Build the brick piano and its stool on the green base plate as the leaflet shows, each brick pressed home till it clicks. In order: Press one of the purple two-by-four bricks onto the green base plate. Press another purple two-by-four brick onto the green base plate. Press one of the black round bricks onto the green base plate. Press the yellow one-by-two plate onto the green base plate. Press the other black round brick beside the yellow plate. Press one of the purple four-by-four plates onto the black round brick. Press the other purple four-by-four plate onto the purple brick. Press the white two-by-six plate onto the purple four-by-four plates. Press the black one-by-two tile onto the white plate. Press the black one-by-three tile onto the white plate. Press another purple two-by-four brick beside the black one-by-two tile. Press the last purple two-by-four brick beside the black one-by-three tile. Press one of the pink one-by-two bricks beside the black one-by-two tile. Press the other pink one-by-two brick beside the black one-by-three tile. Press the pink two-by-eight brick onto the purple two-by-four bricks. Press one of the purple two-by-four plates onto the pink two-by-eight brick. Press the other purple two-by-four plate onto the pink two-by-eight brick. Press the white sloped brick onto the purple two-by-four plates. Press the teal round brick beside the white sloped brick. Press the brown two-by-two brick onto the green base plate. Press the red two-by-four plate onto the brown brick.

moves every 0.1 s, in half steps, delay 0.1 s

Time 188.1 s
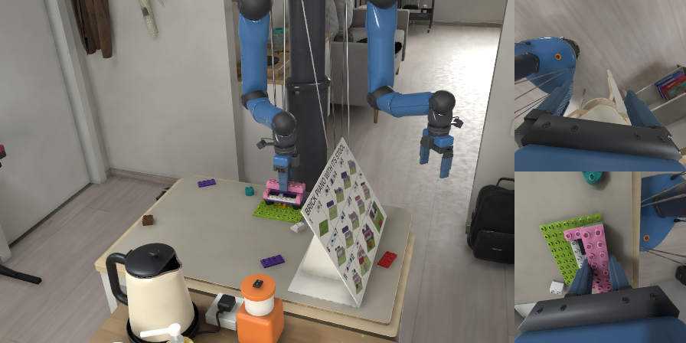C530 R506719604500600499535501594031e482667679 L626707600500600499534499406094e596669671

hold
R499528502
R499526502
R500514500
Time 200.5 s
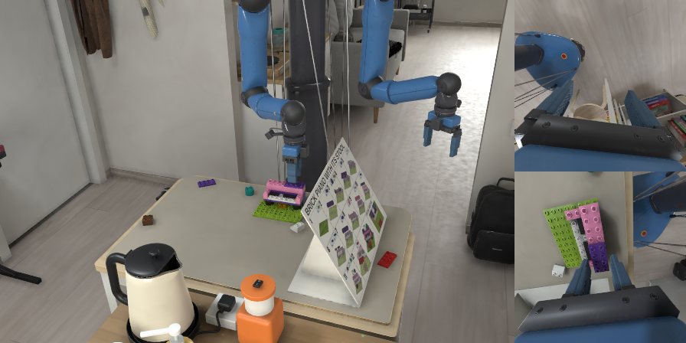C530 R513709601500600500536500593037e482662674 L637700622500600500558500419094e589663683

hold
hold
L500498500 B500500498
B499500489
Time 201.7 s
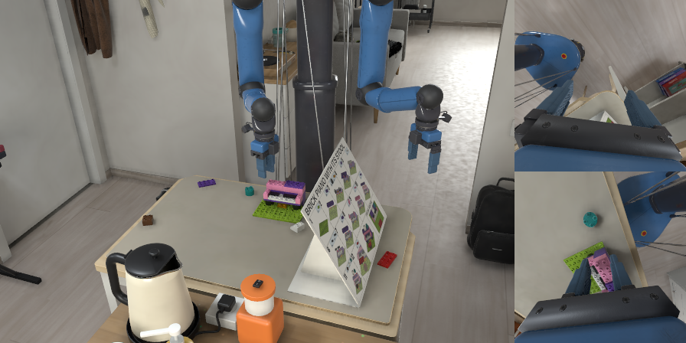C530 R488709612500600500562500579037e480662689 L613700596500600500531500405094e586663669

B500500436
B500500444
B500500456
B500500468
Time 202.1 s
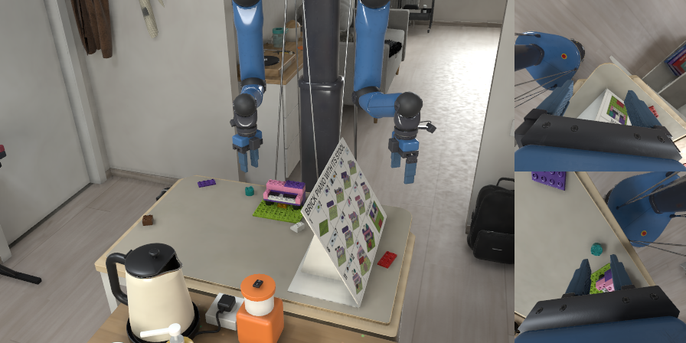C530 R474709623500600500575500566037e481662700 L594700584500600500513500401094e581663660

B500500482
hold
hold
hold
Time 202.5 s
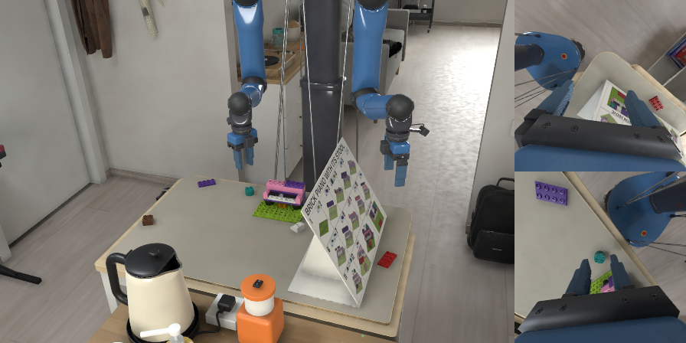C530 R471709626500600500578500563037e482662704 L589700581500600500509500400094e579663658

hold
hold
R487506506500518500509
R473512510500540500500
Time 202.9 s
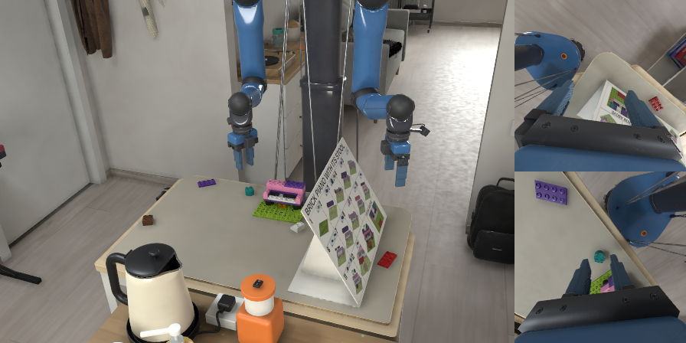C530 R471709626500600500579500561037e482662704 L589700581500600500509500400094e579663658

R460516516500562500500
R448522520500580500500
R442526523500588500500
R439526524500592500500
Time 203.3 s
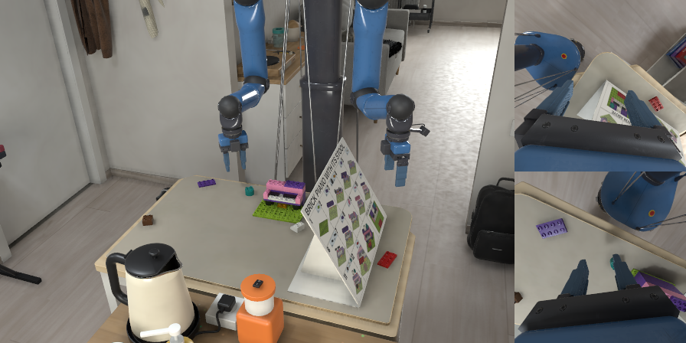C530 R461713629501600500599499514046e484662705 L589700581500600500509500400094e579663658

R439526524502592501500
R440526522502592501500
R440524522501592503500
R440524522501590503500
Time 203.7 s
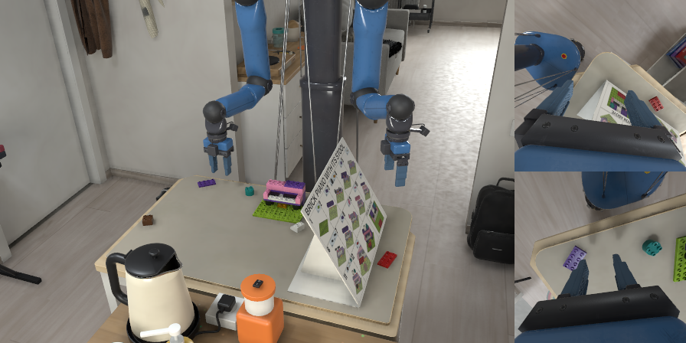C530 R448719635501600501585499447046e487662704 L589700581500600500509500400094e579663658

R443524521500584500500
R449522518500576500500
R464514513501556503500
R479508508501536503500
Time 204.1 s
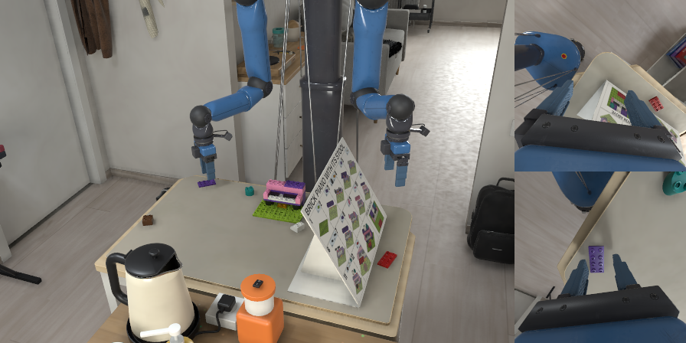C530 R436724639501600500539500408046e487662700 L589700581500600500509500400094e579663658

R490504505500518500500
hold
hold
hold
hold
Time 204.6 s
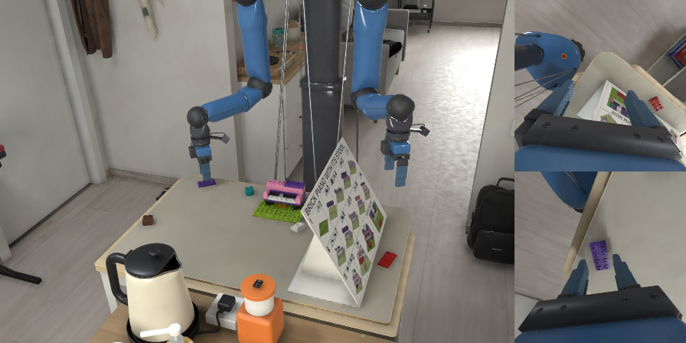C530 R434725640501600500528500404046e487662699 L589700581500600500509500400094e579663658

hold
R501512498
R501524498499498502500
R500530500
R500530500
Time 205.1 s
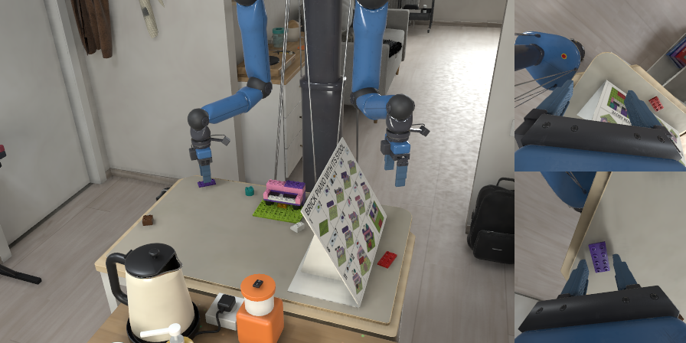C530 R434728640500600500528500404046e487662699 L589700581500600500509500400094e579663658

R500522500
R500512500
hold
hold
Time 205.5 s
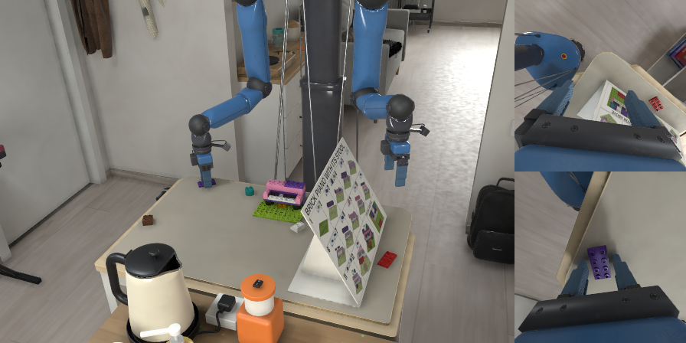C530 R434733640500600500529500404046e486662699 L589700581500600500509500400094e579663658

R500500500500500500460
R500500500500500500460
R500500500500500500460
R500498500500500500460
hold
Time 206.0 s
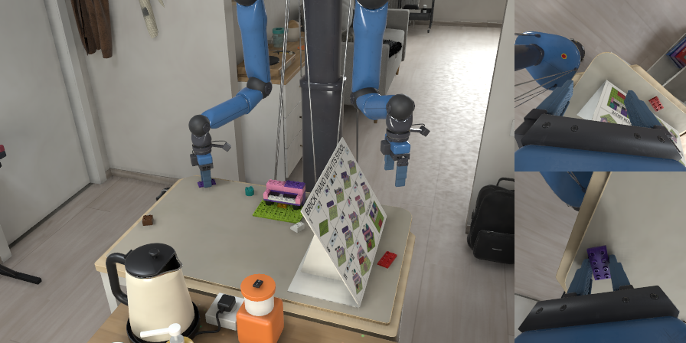C530 R434733640500600500529500404031e486663699 L589700581500600500509500400094e579663658

hold
hold
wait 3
R504478498500496500500
R510456495500488500500
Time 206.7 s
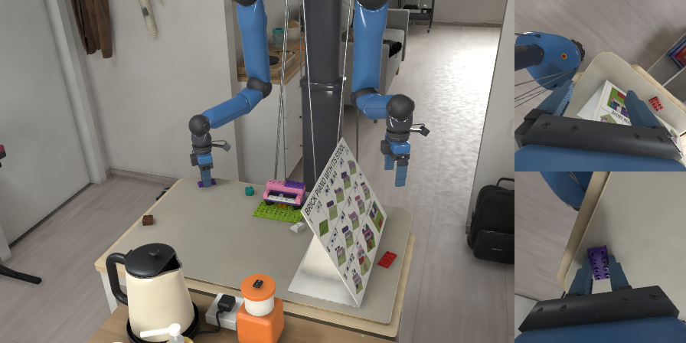C530 R434732640500600500529500404031e486663699 L589700581500600500509500400094e579663658

R526456488500472500500
R543466479501452498500
R564470468501430498500
R579472459500412500500
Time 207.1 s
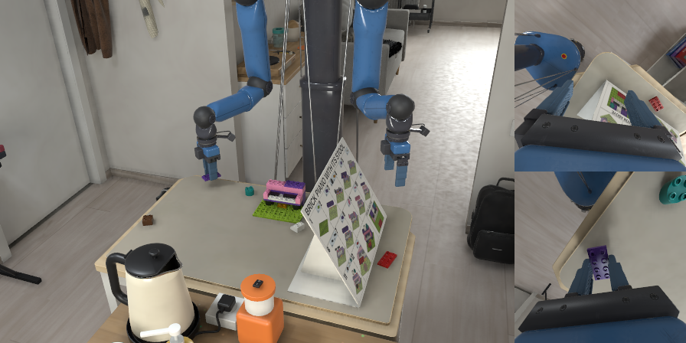C530 R441723636500600500555500416031e487662701 L589700581500600500509500400094e579663658

R586474454500402500500
R589472453499400497500
R590472451499400497500
R592472453499398497500
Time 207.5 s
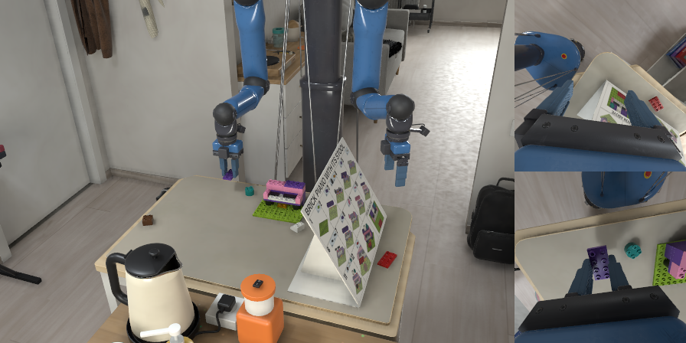C530 R460717626500600500597500475031e484662703 L589700581500600500509500400094e579663658

R591472454501398498500
R590472451500398500500
R590478451499398497500
R589482453499402497500
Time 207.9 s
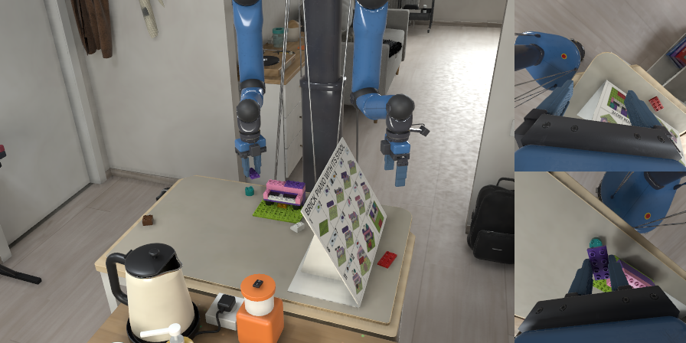C530 R480711616499600500587501550031e480663696 L589700581500600500509500400094e579663658

R579486459501414498500
R565492467500428500500
R541504478498452499500
R523514488499474497500
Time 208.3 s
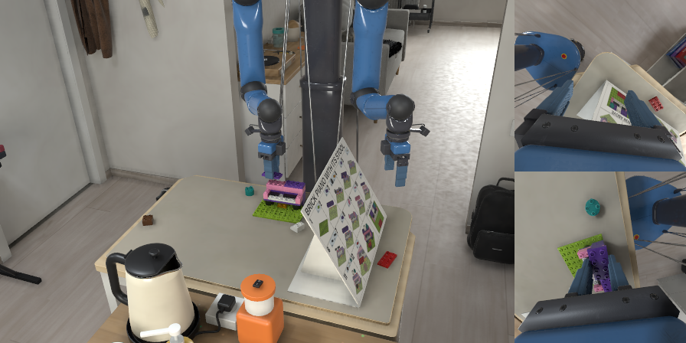C530 R496709607499600500543500590031e481663685 L589700581500600500509500400094e579663658

R510510495501490498500
hold
R498500499
hold
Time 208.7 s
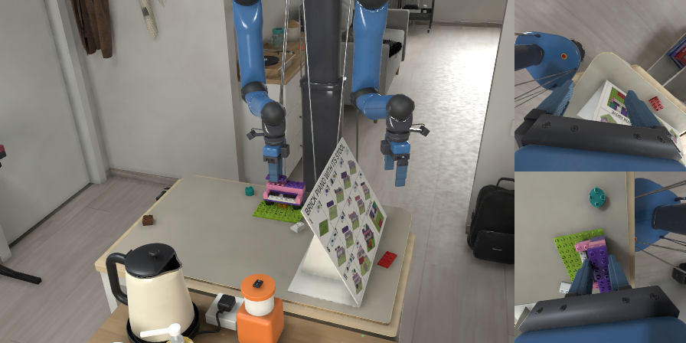C530 R498711606500600501536499593031e482663683 L589700581500600500509500400094e579663658

hold
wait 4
R502506501499498502500
R502512501
R499512502
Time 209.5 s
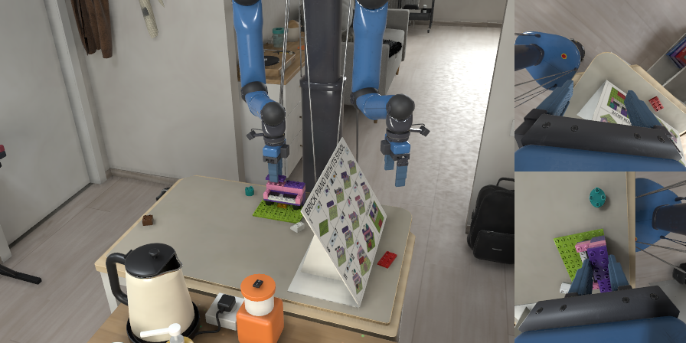C530 R498711606500600500536500593031e482663684 L589700581500600500509500400094e579663658

R499510502
R500506500
R503502499
R503502499
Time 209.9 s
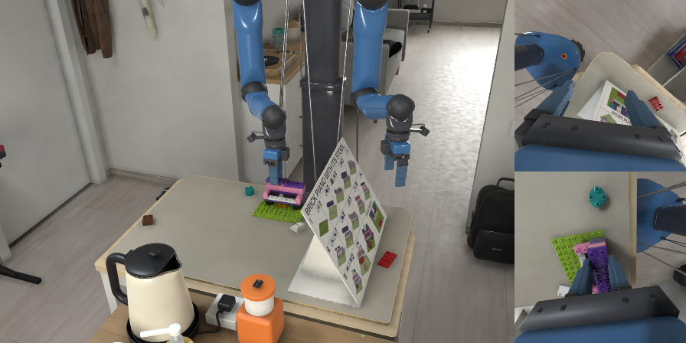C530 R498714606500600500535500594031e482663684 L589700581500600500509500400094e579663658

R501504498
R500512500
R500522500
R499526502
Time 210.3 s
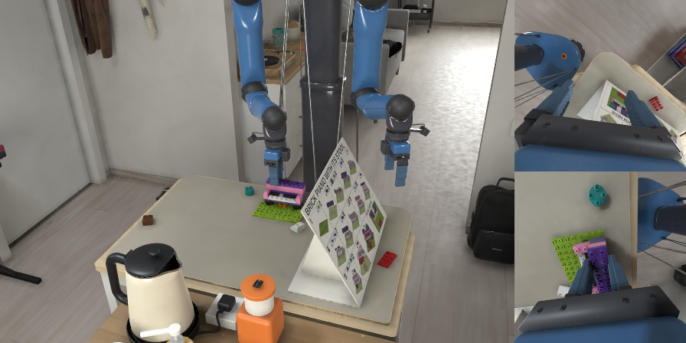C530 R498714606500600500535500594031e482663684 L589700581500600500509500400094e579663658

R499528502
hold
R499526502
hold
hold
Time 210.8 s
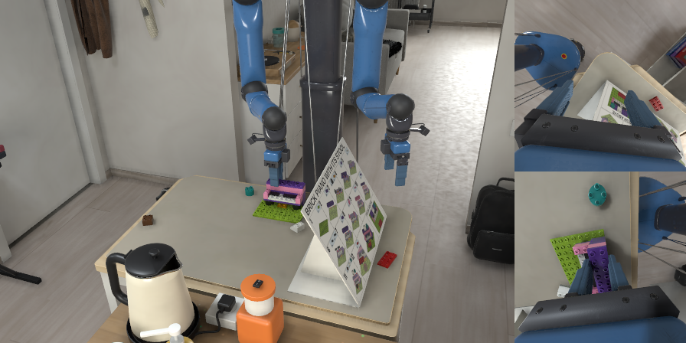C530 R498715606500600499535501594031e482663684 L589700582500600499509499400094e579663658

R499514502
R499502502503500499510
R499500502503500499506
hold
R501500503
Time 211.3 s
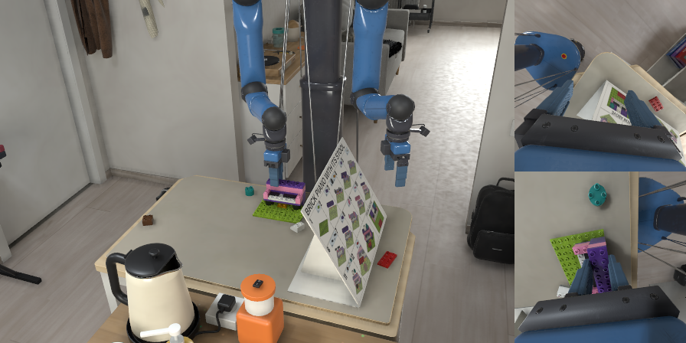C530 R498715606500600500535500594031e482663684 L589700581500600500509500400094e579663658

hold
hold
hold
hold
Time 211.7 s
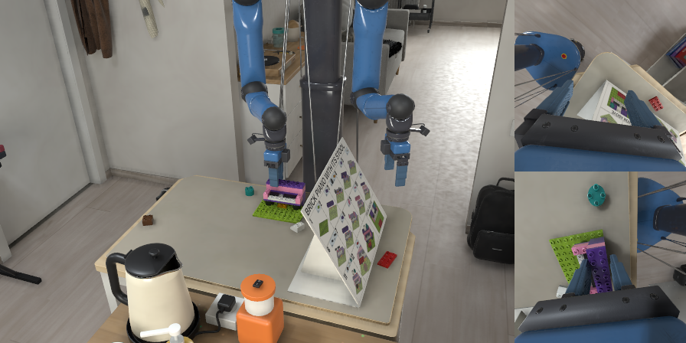C530 R498715607500600501535500594037e482663684 L589700581500600499509499400094e579663658

hold
R501480498
R502462492500502500509
R509466473500508500500
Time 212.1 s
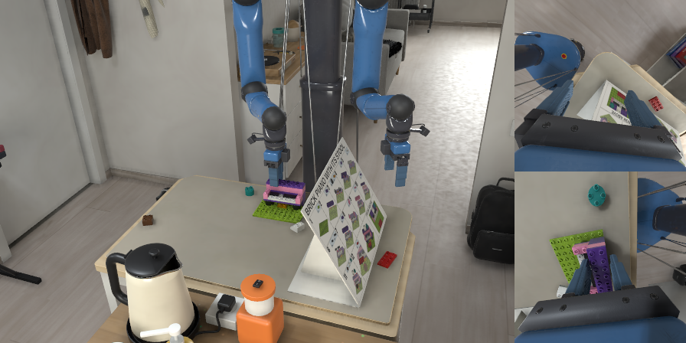C530 R498714606500600501535499594037e482663684 L589700581500600500509500400094e579663658

R516484454500516500500
R526496427500524500500
R532506407500530500500
R534526401500532500500
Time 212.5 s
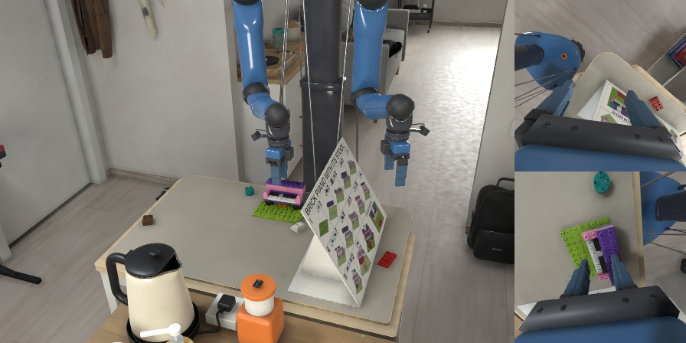C530 R502709596500600501546500589046e484661673 L589700581500600499509499400094e579663658

R533544403498532499500
R530550411498530499500
R529550417498528499500
R524542433497522501500
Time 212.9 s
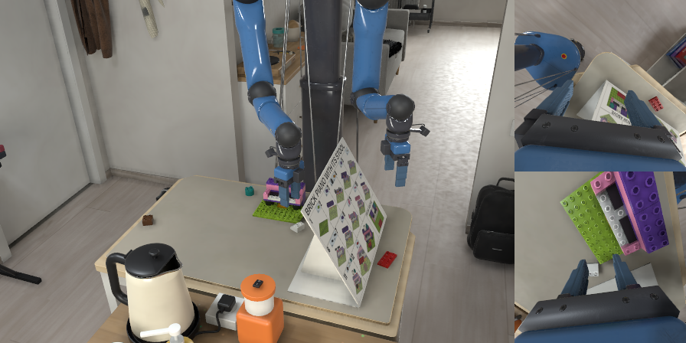C530 R509717575500600501566499575046e490653652 L589700581500600500509500400094e579663658

R516532454497516501500
R508520475498508499500
hold
hold
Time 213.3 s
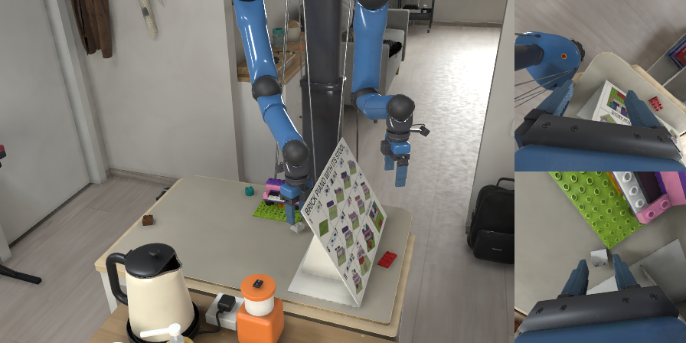C530 R513725564500600500575500567046e494645639 L589700581500600500509500400094e579663658

hold
R500500500
hold
hold
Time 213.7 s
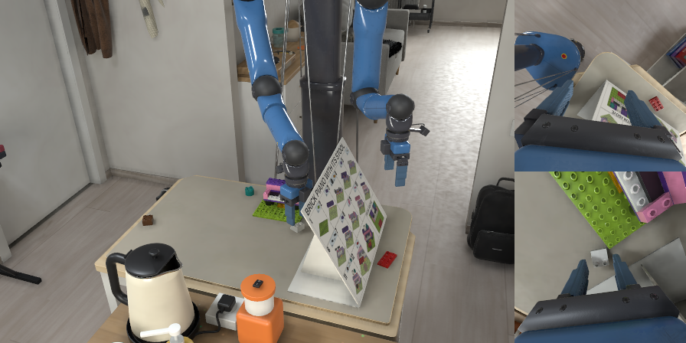C530 R512725564500600500575500567046e493645639 L589700581500600500509500400094e579663658

hold
R500510500500498500500
R500520500
R500526500500498500500
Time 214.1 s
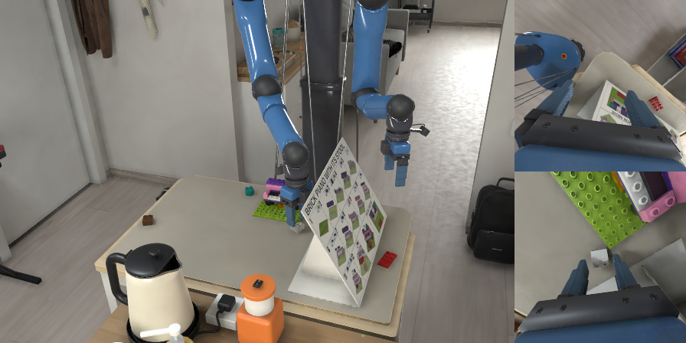C530 R513726564500600500574500567046e494644638 L589700581500600500509500400094e579663658

R500526500
R500520500
R500510500
hold
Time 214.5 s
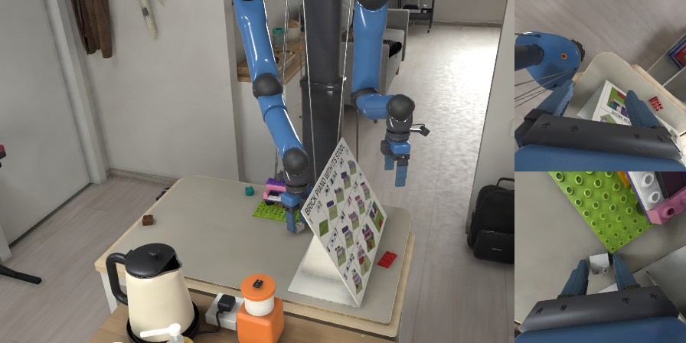C530 R513731564500600500574500568046e494642636 L589700581500600500509500400094e579663658

hold
R500500500500500500460
R500500500500500500460
R500500500500500500460
hold
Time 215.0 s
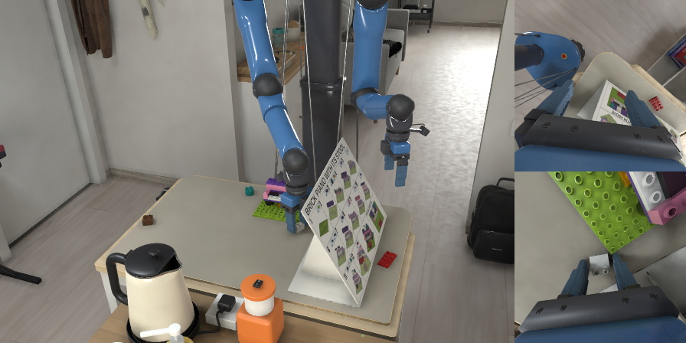C530 R513731564500600500574500568046e494642635 L589700581500600500509500400094e579663658

R500500500500500500464
hold
hold
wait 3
R499476502500498500500
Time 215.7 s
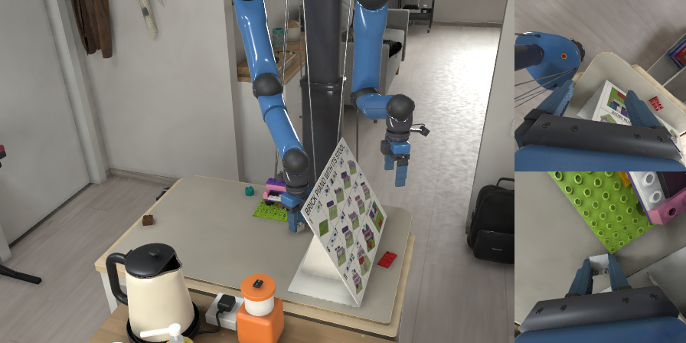C530 R513732564500600500574500568030e494642635 L589700581500600500509500400094e579663658

R499454506500492500500
R497454517500478500500
R494462529500460500500
R492466544500438500500
